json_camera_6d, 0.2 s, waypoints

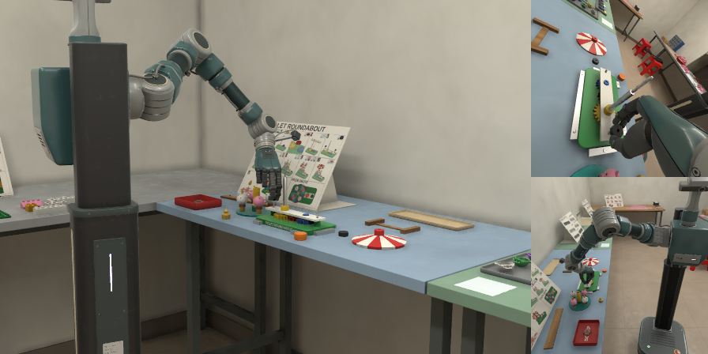R 23 53 1953, 0 99 16, 16 16 -97, 19, tips 16 30 124, 24 64 126, 6 65 125, -10 43 56, -22 42 51. Base. Camera 424, 0 -99 -15
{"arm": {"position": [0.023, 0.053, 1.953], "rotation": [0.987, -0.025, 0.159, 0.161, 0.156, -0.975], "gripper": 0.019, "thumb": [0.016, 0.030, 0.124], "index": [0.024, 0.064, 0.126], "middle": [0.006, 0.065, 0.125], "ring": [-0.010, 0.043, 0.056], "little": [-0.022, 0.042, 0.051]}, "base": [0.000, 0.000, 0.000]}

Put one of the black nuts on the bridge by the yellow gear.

{"arm": {"position": [0.023, 0.057, 1.953], "rotation": [0.979, -0.029, 0.200, 0.202, 0.153, -0.967], "gripper": 0.005, "thumb": [0.017, 0.042, 0.120], "index": [0.023, 0.058, 0.124], "middle": [0.005, 0.060, 0.123], "ring": [-0.010, 0.043, 0.056], "little": [-0.021, 0.041, 0.051]}, "base": [0.000, 0.000, 0.000]}
